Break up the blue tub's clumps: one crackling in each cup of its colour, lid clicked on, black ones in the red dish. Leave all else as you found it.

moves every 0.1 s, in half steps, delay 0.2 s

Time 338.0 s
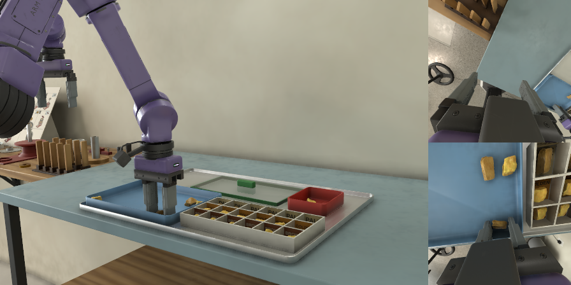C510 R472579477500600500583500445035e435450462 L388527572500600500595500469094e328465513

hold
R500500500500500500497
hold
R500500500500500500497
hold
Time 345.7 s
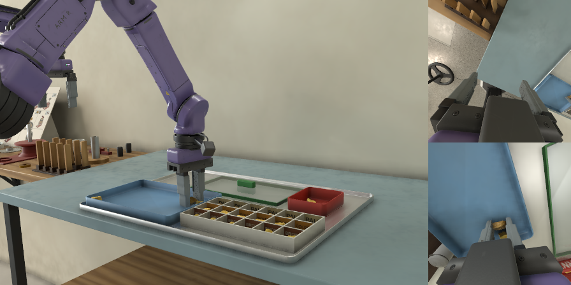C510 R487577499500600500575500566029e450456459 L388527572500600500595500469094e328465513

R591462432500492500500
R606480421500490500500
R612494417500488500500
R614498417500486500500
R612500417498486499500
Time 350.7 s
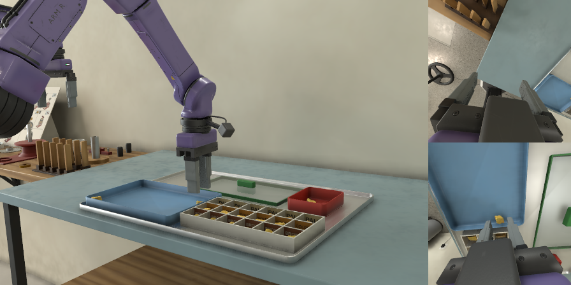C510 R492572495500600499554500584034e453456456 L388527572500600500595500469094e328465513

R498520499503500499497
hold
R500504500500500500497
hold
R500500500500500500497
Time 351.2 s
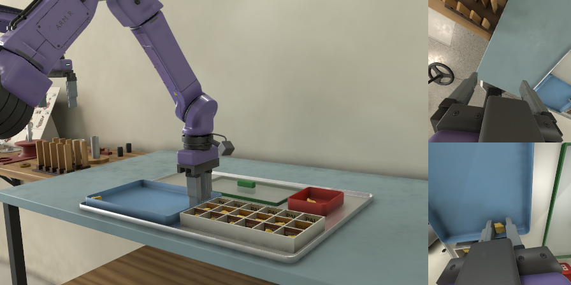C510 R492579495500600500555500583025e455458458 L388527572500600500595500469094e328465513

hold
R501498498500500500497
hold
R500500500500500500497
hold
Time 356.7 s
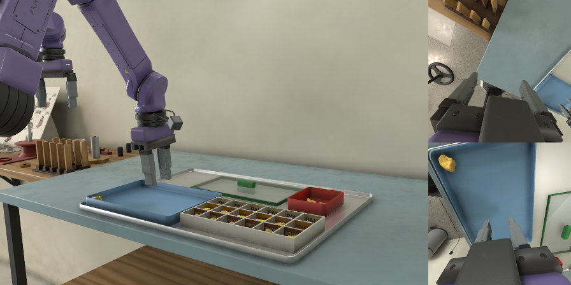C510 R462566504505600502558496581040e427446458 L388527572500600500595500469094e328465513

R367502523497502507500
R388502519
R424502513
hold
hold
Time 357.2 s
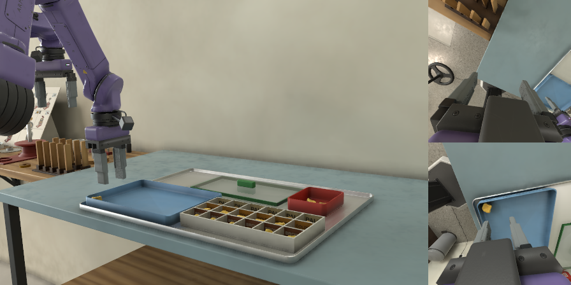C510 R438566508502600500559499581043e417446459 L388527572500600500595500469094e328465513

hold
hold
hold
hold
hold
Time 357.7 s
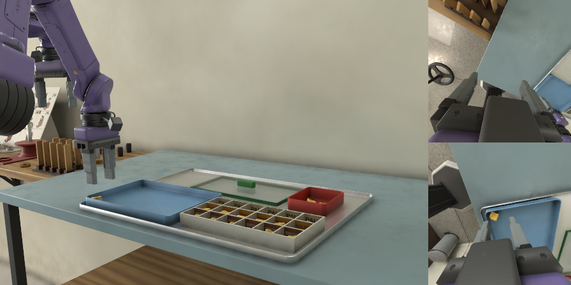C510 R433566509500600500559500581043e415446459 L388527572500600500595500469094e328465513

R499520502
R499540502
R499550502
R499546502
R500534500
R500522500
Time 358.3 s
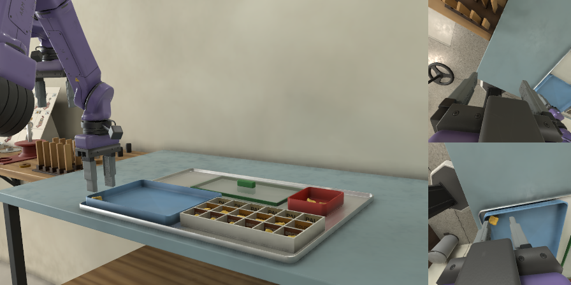C510 R432572510500600500559500581043e417449464 L388527572500600500595500469094e328465513

hold
hold
R500504500
hold
hold
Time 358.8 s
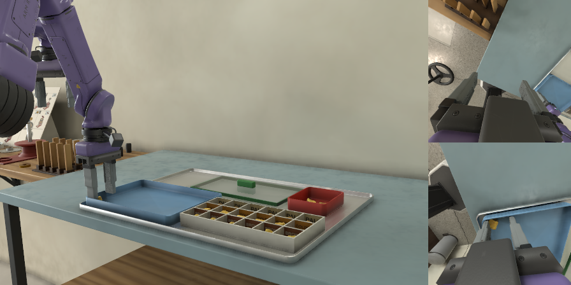C510 R432575510500600500559500581043e418450466 L388527572500600500595500469094e328465513

R500502500
R502500501
R506498507
R515498512
R520500521
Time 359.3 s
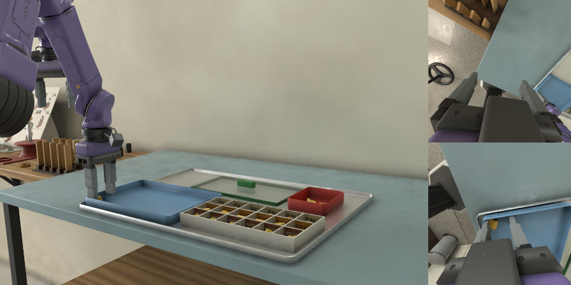C510 R433575510500600500559500581043e418450466 L388527572500600500595500469094e328465513

R525498525
R519486518
R510470508
R490454487e479476460
R475446471e468468445
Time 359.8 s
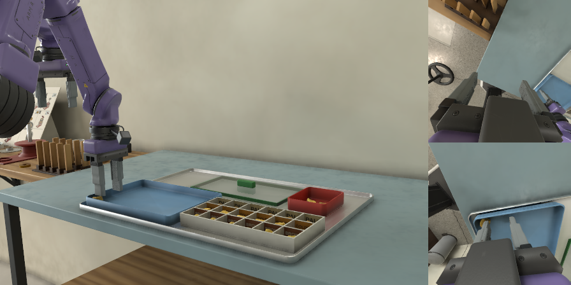C510 R436573513500600500559500581043e420450467 L388527572500600500595500469094e328465513

R475458471e471474452
R484476481e486484471
Re495494490
hold
hold
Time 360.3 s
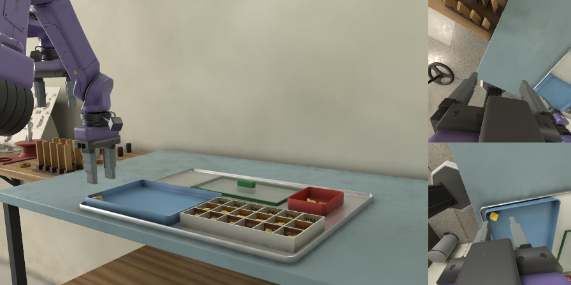C510 R433566509500600500559500581043e415446459 L388527572500600500595500469094e328465513

hold
R500520500
R500542500
R500552500
R500548500
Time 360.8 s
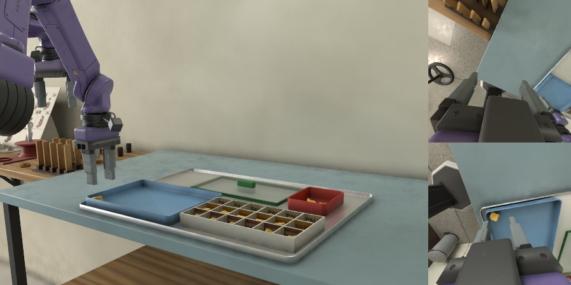C510 R433568509500600500559500581043e416447461 L388527572500600500595500469094e328465513

R500534500
R501522498
R500512500
hold
hold
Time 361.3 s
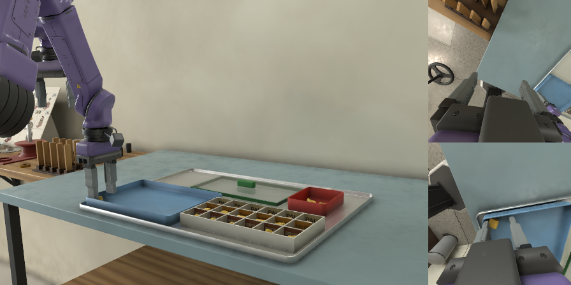C510 R433575509500600500559500581043e418450466 L388527572500600500595500469094e328465513

hold
hold
hold
R502502501
R502500501
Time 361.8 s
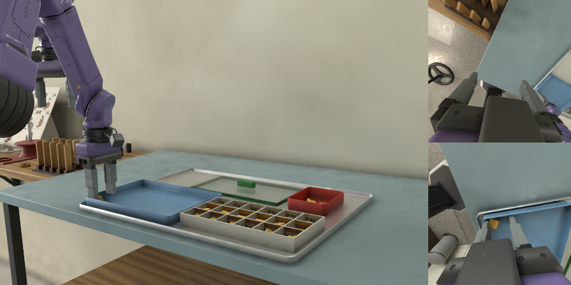C510 R433575509500600499559501581043e418450466 L388527572500600500595500469094e328465513

R506500507
R513500511
R517500517
R519502518
R519502518
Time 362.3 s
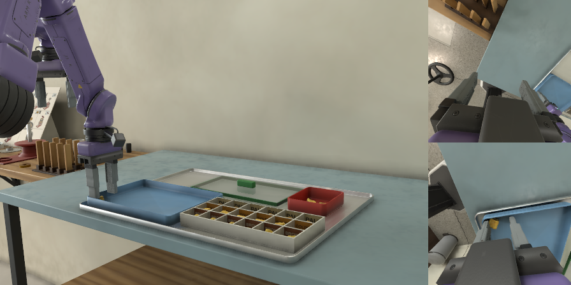C510 R434575511500600500559500581043e419450467 L388527572500600500595500469094e328465513

R517500517
R512486513
R504468506
R495450492e479474460
R485444479e473470449
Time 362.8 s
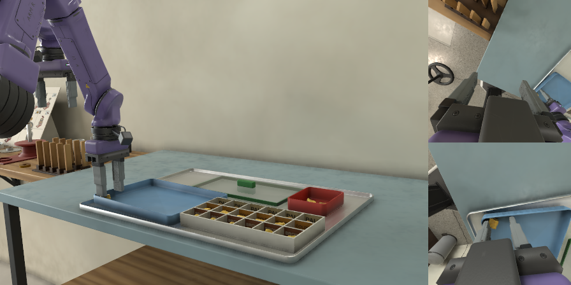C510 R437573514500600499559500581043e420450467 L388527572500600500595500469094e328465513

R485458479e477476459
Re488486476
R496492494
hold
hold
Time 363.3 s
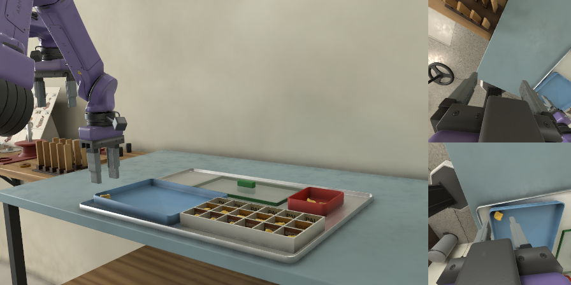C510 R435566511500600500559500581043e416446460 L388527572500600500595500469094e328465513

hold
hold
R502504501500486500497
R504508501500470500496
R506512502500458500500
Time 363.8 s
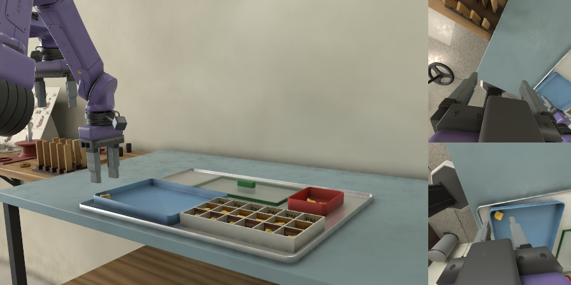C510 R435566511500600500558500582041e416446460 L388527572500600500595500469094e328465513

R506512500502454501497
R506512500502454501500
R505512498500454500497
R504512500500454500500
R506510500500454500497
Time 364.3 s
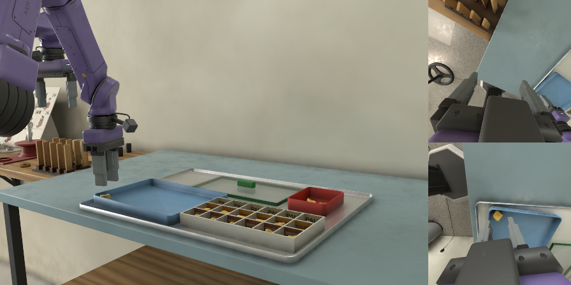C510 R436568511500600500531500595033e423447461 L388527572500600500595500469094e328465513

R506510500500454500500
R506510500500454500497
R506512500500454500500e519506505
R504512500500456500500e519506505
R504516500500468500500
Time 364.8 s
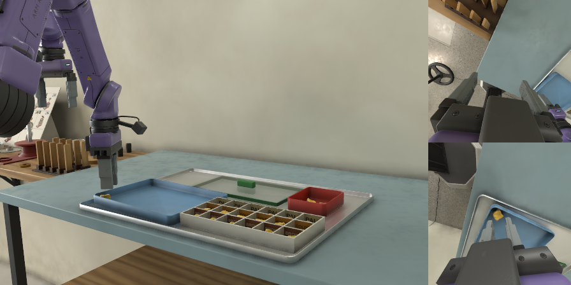C510 R437570511500600500499500600027e428448461 L388527572500600500595500469094e328465513

R502520501
R500522500
R500520500
hold
hold
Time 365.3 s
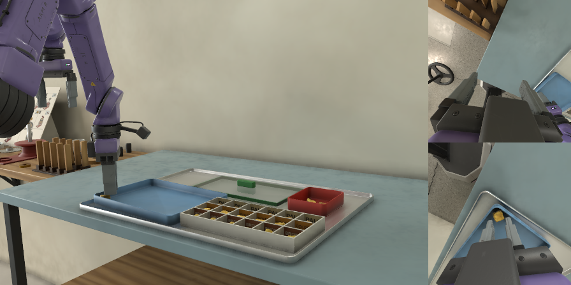C510 R438574511500600500485500599027e431450464 L388527572500600500595500469094e328465513

R500502500
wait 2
R500510500
R500518500
R500520500
R500516500
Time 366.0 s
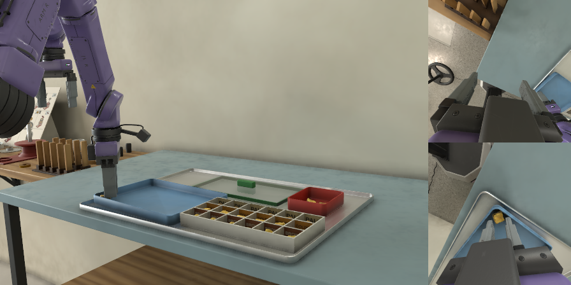C510 R438576511500600500485500599027e431451465 L388527572500600500595500469094e328465513

R500510500
hold
hold
R500500500500500500497
hold
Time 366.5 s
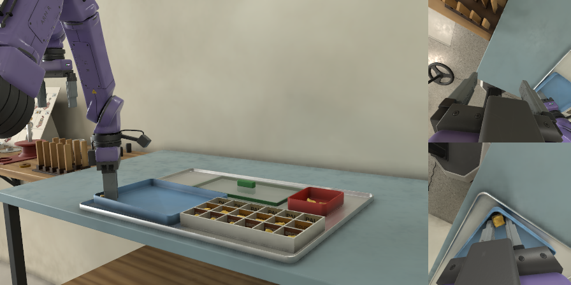C510 R438578511500600500485500599027e431452467 L388527572500600500595500469094e328465513

R500500500500500500497
hold
R498500499500500500497
hold
hold
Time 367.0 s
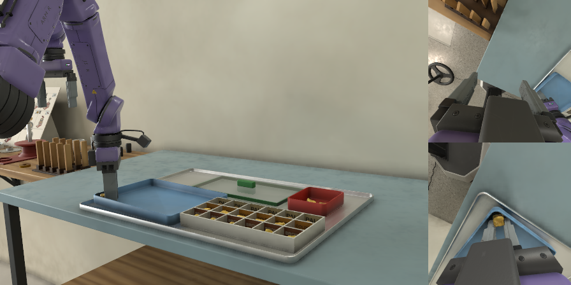C510 R438578511500600500485500599021e431452467 L388527572500600500595500469094e328465513

hold
R500498500
R504492500
R508486501
R516474502
R525464503
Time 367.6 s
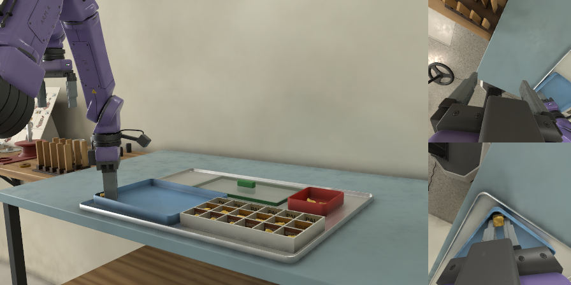C510 R438578511500600500485500599020e432452466 L388527572500600500595500469094e328465513

R535462505
R538466506
R530478505
R518488503
hold
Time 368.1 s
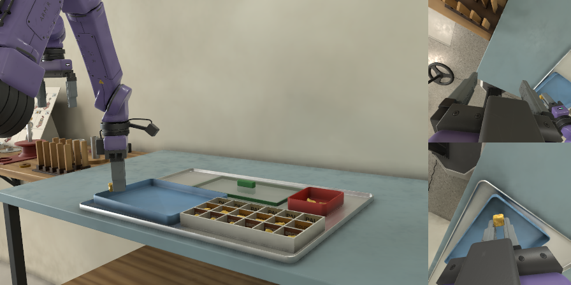C510 R444571512500600500485500599020e434450461 L388527572500600500595500469094e328465513

hold
hold
R520492486501506498500
R544486470501512498500
R575484450500518500500
R597488432500522500500
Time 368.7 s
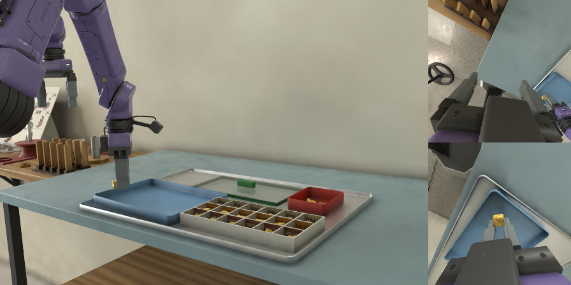C510 R447570511500600500486500599020e435449459 L388527572500600500595500469094e328465513

R612494421500526500500e541496449
R617498419500528500500e540498451
R620500418498528499500
R620500418498528499500
R621500416498528499500
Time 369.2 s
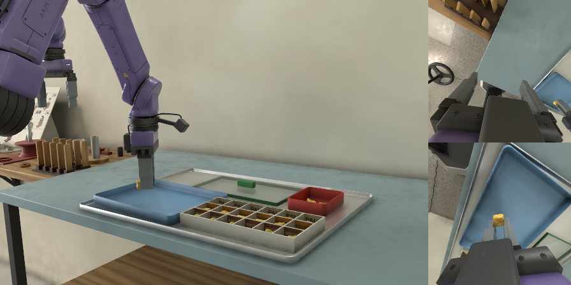C510 R467568497500600501503499600020e444448449 L388527572500600500595500469094e328465513

R622500417501528498500
R623502415498526499500
R622500417499528497500e539518472
R623500415498528499500e530518494
R622500417499528497500e526520506
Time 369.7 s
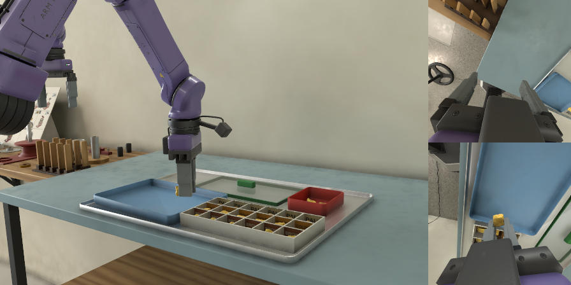C510 R491568481499600501521500598020e454451439 L388527572500600500595500469094e328465513

R622500417499528497500e530524512
R622498417499528497500e538530502
R622498417501528498500e547536495
R622498417500526500500e551542496
R621502416500526500500e554550493
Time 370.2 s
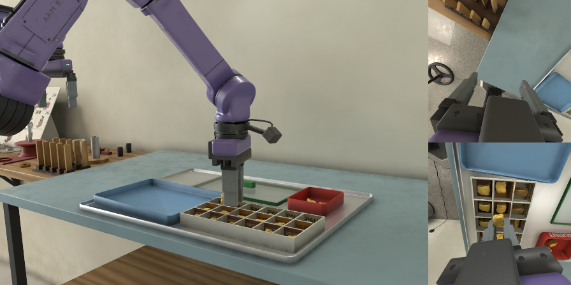C510 R513568465500600500538500592020e459455440 L388527572500600500595500469094e328465513

R619504420499526497500
R603510428499522497500
R583514442499518497500
R553512463
hold
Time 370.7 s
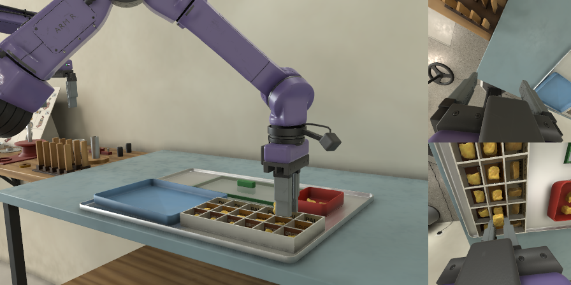C510 R538569447500600500555500583020e471467436 L388527572500600500595500469094e328465513

hold
hold
hold
hold
R497508501
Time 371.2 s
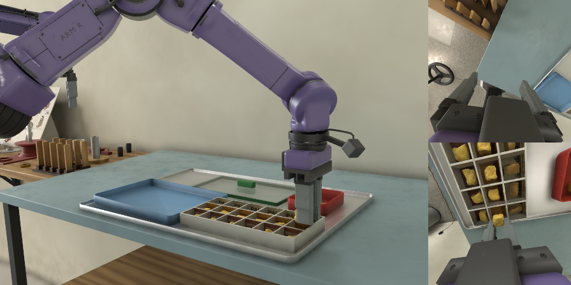C510 R543570444500600500558500581020e473469435 L388527572500600500595500469094e328465513

R494514504500502500508
R494514504
hold
hold
R499496502
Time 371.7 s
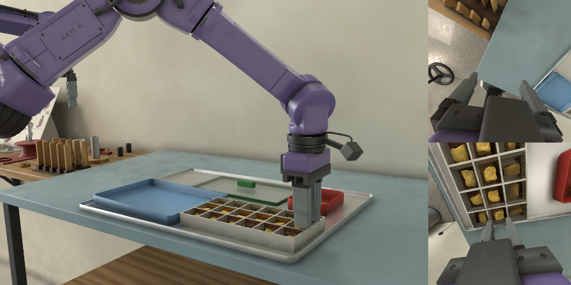C510 R543572444500600500559500581028e474470436 L388527572500600500595500469094e328465513

R495472513
R490448531
R482444564
R474456595
R468474616
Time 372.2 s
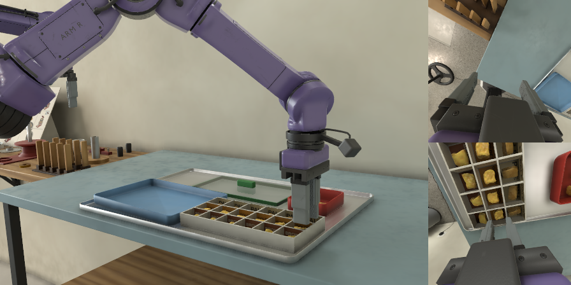C510 R542568447500600500559500581028e471466437 L388527572500600500595500469094e328465513

R464490626500502500500
R463496627e480502567
R463500629502502501503e480508569
R463498629
R462500631
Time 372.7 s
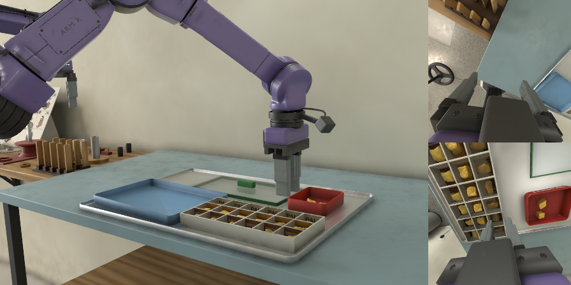C510 R536563470501600500560500580028e467465449 L388527572500600500595500469094e328465513

R463500629500502500500
R463500629
R463500629
R463500629502502501500
R463500629
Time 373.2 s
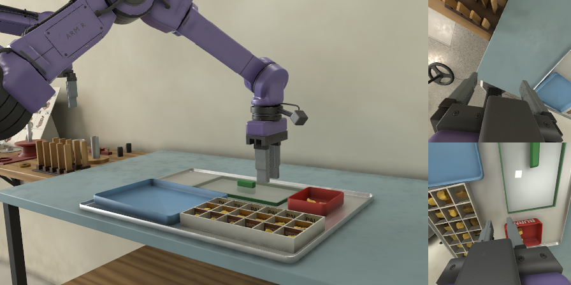C510 R529563497501600499560500580031e463470463 L388527572500600500595500469094e328465513

R463500627
R468500616
R472500601
R481500566
R489500534
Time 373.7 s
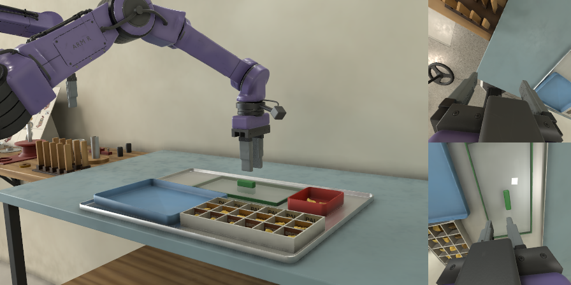C510 R522563522500600500561500579031e461479474 L388527572500600500595500469094e328465513

hold
hold
hold
hold
R501530503
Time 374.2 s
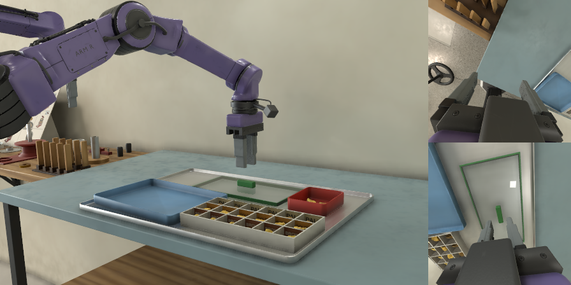C510 R520563528500600500561500579031e460481476 L388527572500600500595500469094e328465513

R501556503500502500500
R502572501e505540519
R502566501500500500497
R500548500500500500500
R500528500500500500497
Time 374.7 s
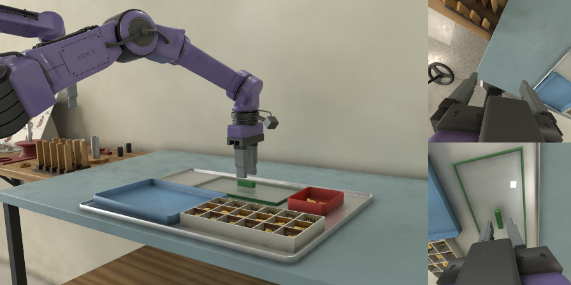C510 R520573529500600500562500579028e461486478 L388527572500600500595500469094e328465513

hold
R500504500500500500497
hold
R500502500500500500497
hold
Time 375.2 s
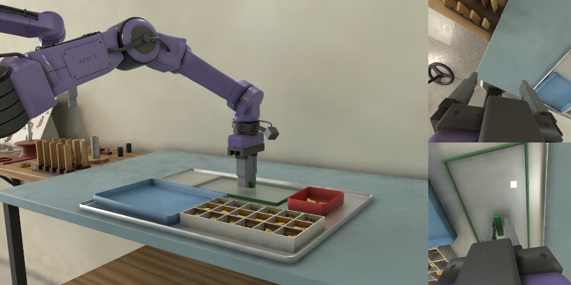C510 R520577529500600500562500579022e461489479 L388527572500600500595500469094e328465513

R498500499500500500497
hold
R500498500500500500497
R500498500
R500498500500500500497
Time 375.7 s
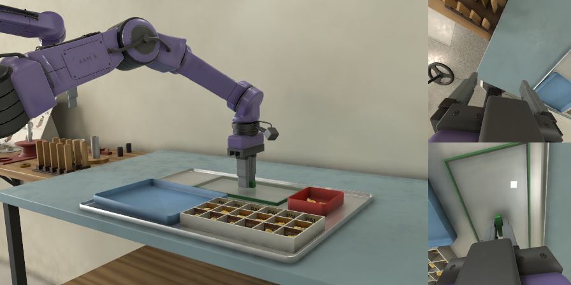C510 R520577529500600500562500579014e461489479 L388527572500600500595500469094e328465513

hold
R500496500
R500476500
R500454496
R498434471
R498428444
R498444407500498500500
